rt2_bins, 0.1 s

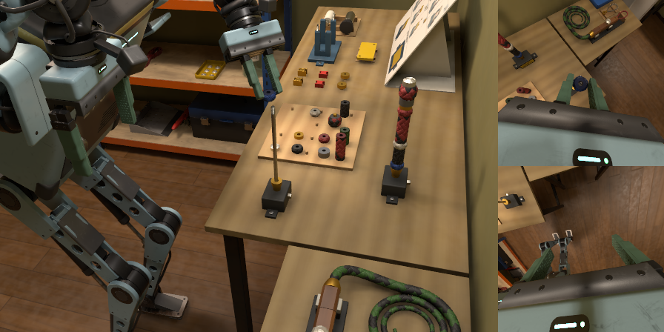R 382 -387 368, 0 0 -100, 0 -100 0, 110. L 511 -55 268, 43 -49 -76, -75 -66 0, 28. Base. Camera 750 -844 741, -27 74 -62, 95 29 -7

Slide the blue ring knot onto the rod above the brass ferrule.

0 128 128 128 128 128 128 0 130 125 128 128 128 128 255 128 128 128
